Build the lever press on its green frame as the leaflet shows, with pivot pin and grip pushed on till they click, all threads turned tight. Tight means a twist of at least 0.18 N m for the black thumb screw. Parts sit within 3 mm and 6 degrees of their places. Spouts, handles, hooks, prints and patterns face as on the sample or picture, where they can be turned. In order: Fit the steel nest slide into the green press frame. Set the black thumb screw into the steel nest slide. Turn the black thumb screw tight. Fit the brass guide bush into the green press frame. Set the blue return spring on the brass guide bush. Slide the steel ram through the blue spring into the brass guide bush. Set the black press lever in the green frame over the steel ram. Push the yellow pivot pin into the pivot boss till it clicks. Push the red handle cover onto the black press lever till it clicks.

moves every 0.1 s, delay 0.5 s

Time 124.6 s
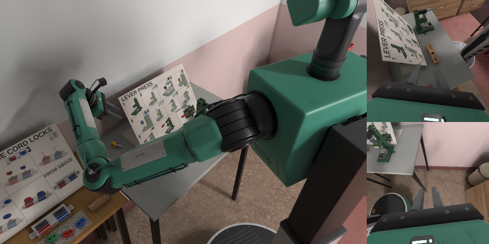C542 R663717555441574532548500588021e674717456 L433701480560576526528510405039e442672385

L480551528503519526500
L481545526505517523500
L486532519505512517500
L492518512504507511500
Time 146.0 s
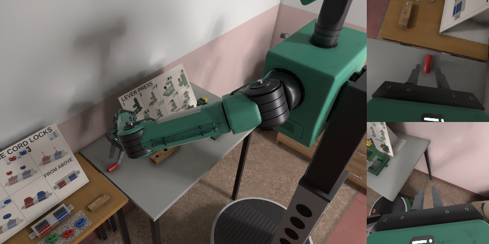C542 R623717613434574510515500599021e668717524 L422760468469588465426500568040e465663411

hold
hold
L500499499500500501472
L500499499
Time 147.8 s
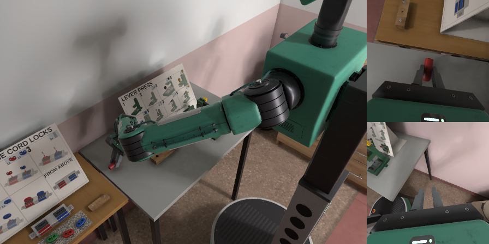C542 R623717613434574510515500599021e668718524 L425760466466588468430499572022e464661406

L562478507499517500500
L562478507500517500500e499499508
L562478508500517500500
L562478508500517500500
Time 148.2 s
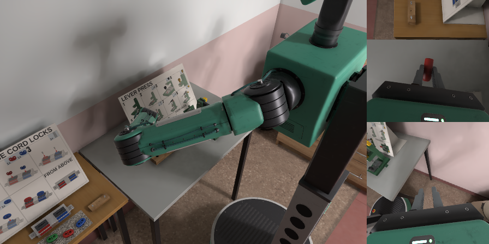C542 R623717613433574510515500599021e668717524 L449750469459588476448499586022e463657399

L562480509499517500500
L562482511499518500500
L561486516500519500500
L560491521500520500500e509514549
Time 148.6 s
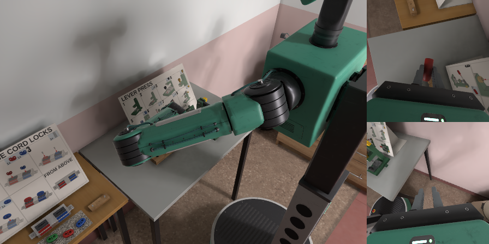C542 R623717613434574510515500599021e668717524 L474741471454588487471499596022e463657401

L560496527500521500500e513515556
L561499530500522500500
L561500530500522500500
L561500530500522499500
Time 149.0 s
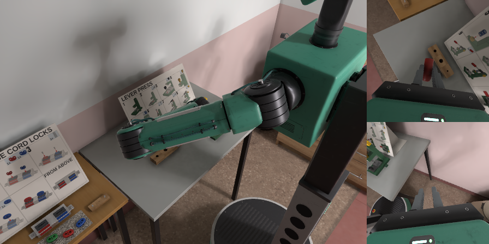C542 R623717613434574510515500599021e668717525 L500732476452588499496499600022e464662413

L561500530500522499500
L561501529500522500500
L556501528500521500500
L546501526500518499500
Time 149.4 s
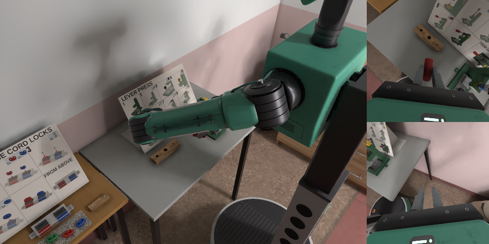C542 R623717613434574510515500599021e668717525 L526731487454588514527499596022e472669437

L526502523500513499500
L508504518500507499500
L497504511
L495502505501501500500
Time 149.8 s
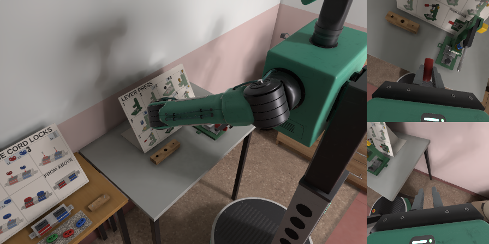C542 R624717613434574510515500599021e668717524 L552731499461588527556499583022e486673460

L497500502
L499499500
hold
hold
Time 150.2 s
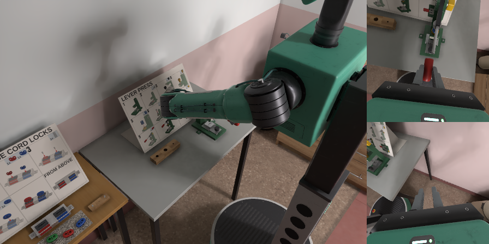C542 R624717613433574510515500599021e668717524 L561732509466588533569499573022e490672466

hold
hold
L500499498
L499500497
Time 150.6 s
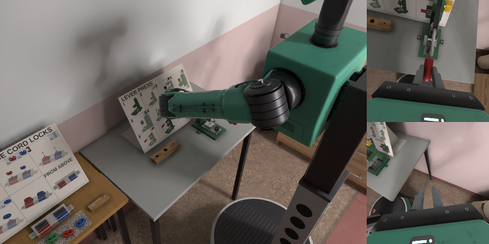C542 R624717613433574510515500599021e668717524 L560733510466588534569499572022e490672466

hold
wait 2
L501499499
L502498500
L501498501
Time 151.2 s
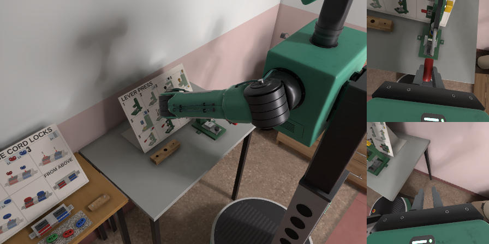C542 R624717613433574510515500599021e668717524 L560733509466588534569499572022e490672465

L500499502499501500500
L497499504
L494499505
L494499504
L494499504
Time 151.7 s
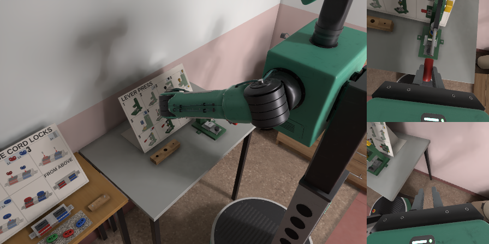C542 R624717613433574510515500599021e668717524 L560733510466588534569499572022e490672466

hold
hold
hold
L496500502
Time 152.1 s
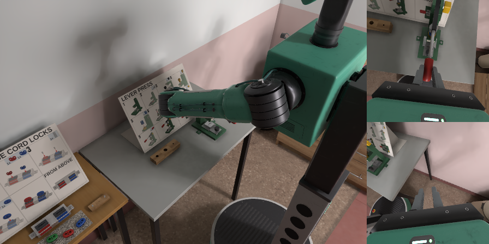C542 R624717613433574510515500599021e668717524 L559733511467589533570499572022e489671466

L497500500
L501500497
L504499494
L507499493501500500500
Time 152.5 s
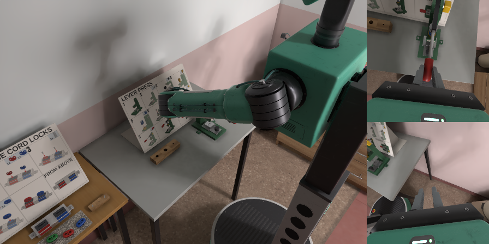C542 R624717613433574510515500599021e668717525 L560733511468589532570499572022e489670465

L506499494
hold
hold
hold
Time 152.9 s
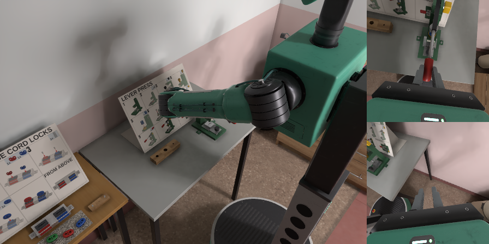C542 R623717614434574510515500599021e668717525 L560733511467588533570499572022e489671466

hold
hold
L499498498
L497498500
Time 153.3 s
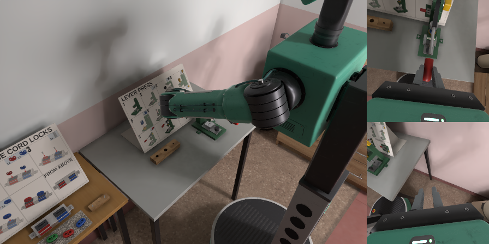C542 R624717613433574510515500599021e668717524 L561733510467588534570499572022e490672466

L495498502500501500500
L494498504
L493498505
L494499504
L496499502
hold
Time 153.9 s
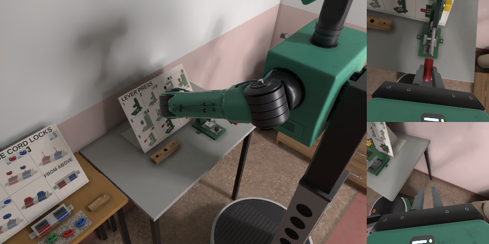C542 R624717613433574510515500599021e668717524 L561732510467588534570499572022e490672466

L499500500
hold
hold
L498500500
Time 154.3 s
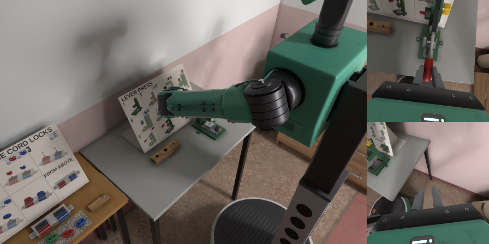C542 R624717613433574510515500599021e668717524 L559732512467588534570499571022e488670465

L496500502
L493500505
L491499508500499500500
L490499510
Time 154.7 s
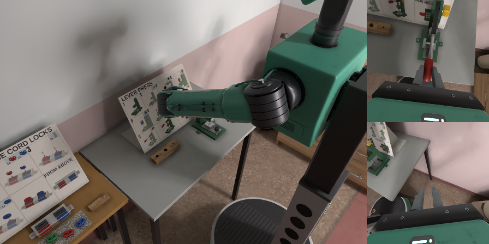C542 R624717613433574510515500599021e668717524 L558732512467588534570499571022e488670465

L490499509
L489500509
L489500510
L489501510501499501500
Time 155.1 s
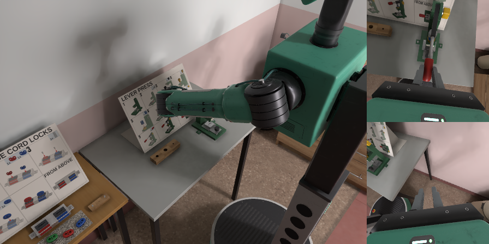C542 R624717613433574510515500599021e668717524 L555732515467588534570499572022e487668465

hold
hold
L488500509
hold
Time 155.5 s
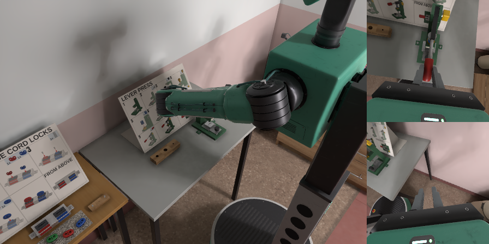C542 R624717613433574510515500599021e668717525 L555732516468589532570499572022e486667464

L490501508
L492501506
L496501502
L499500499
L502500497
L503500496
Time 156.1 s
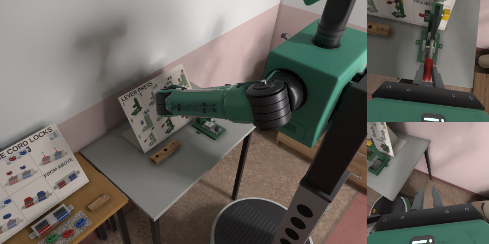C542 R624717613433574510515500599021e668717525 L555732516469590531570499572022e486667464

hold
hold
L503499496
hold
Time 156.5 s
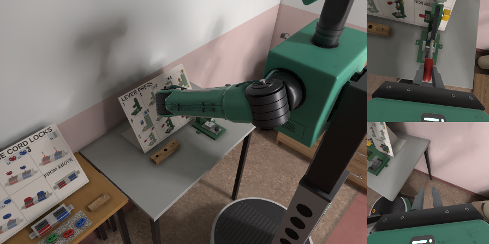C542 R623718614434574510515500599021e668717525 L555732516468589532569499572022e487668465

L503500496500500500510
hold
hold
hold
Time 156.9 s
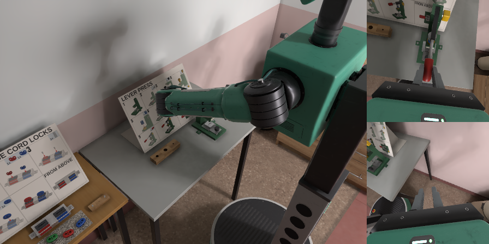C542 R623717614434574510515500599021e668717524 L555732516467588533569499572022e487668465

L500497499
L500495499
L500488499
L500480498
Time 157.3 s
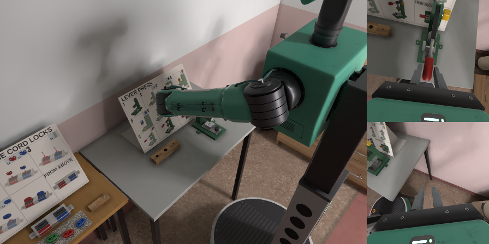C542 R624717613433574510515500599021e668717524 L556732515467588533569499572032e487669465

L501473497500501500539
L503469496
L504466495e498484509
L506464494e499472516
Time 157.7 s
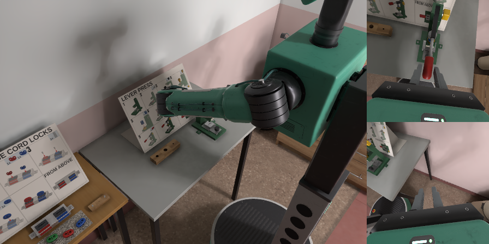C542 R623717613433574510515500599021e668717524 L556731515467589533569499572032e487668465

L507465493e500460521
L507466493e501454522
L505474494e500458517
L503482495501499500500e502469512
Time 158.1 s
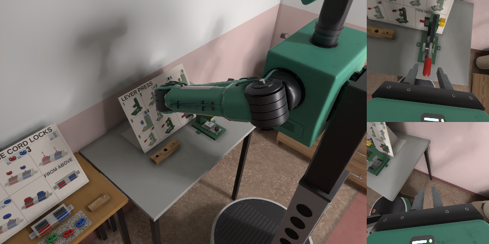C542 R624717613433574510515500599021e668717524 L556719514467589533570499572070e486662468

L502491497e500483506
L501496498500500500500
hold
hold
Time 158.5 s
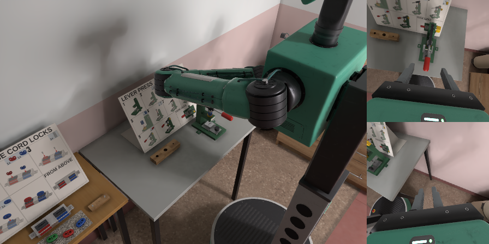C542 R624717613433574510515500599021e668717524 L559707512467589533570499572071e486650475

hold
hold
L500500498
hold
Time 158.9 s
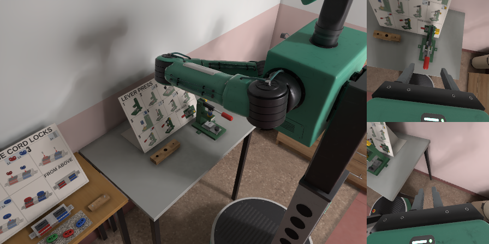C542 R624717613433574510515500599021e668717524 L560702511467588533569499572071e487641478

hold
hold
hold
hold
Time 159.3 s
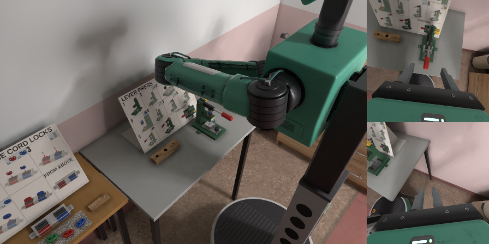C542 R624717613433574510515500599021e668717524 L560702511467588533569499572071e487641478

hold
hold
hold
hold
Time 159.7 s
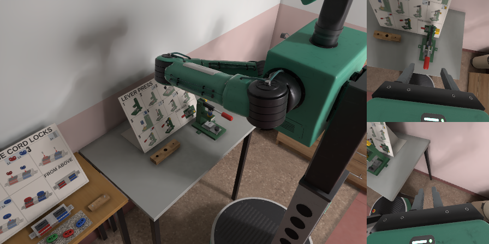C542 R624717613433574510515500599021e668717524 L559702511467588533569499572071e487641478

done
